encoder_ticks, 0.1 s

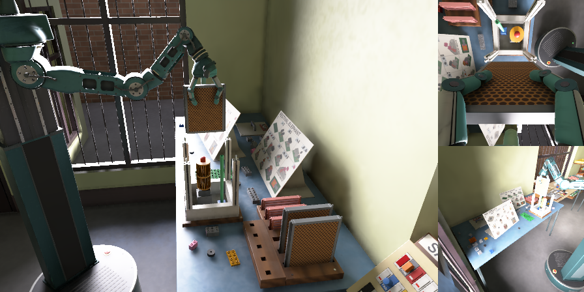R joints -53 71 67 -24 -103 -156, 475 442 1204, 1 -1 -100, -97 -26 0, 51, tips 0 -47 152, 40 23 153, -6 4 149. Torso joints 709. Base. Camera 1205 -439 1565, -54 72 -44, 80 60 -1
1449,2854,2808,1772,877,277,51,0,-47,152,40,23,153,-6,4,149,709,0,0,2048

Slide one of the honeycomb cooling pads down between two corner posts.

1452,2838,2813,1775,888,280,36,0,-47,152,39,23,153,1,0,145,709,0,0,2048
